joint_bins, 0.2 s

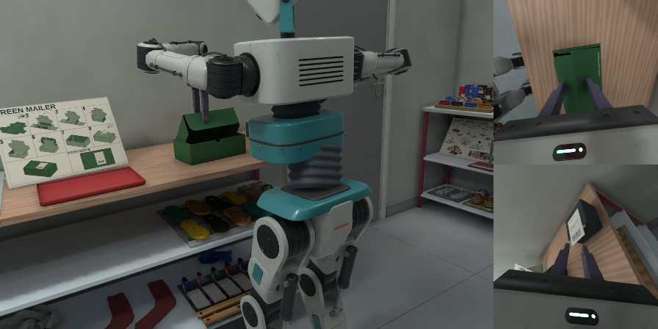R joints 98 88 -119 105 -43 13 22, 550 -375 967, 77 43 -47, -31 -39 -87, 30. L joints 102 17 -93 77 97 -91 -30, 532 61 1023, 8 0 -100, 100 -1 8, 54. Torso joints 375. Base. Camera -816 770 1253, 80 -54 -28, -57 -82 -6

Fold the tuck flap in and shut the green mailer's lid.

110 128 137 119 218 129 50 60 128 128 128 128 128 128 128 105 128 128 128 128
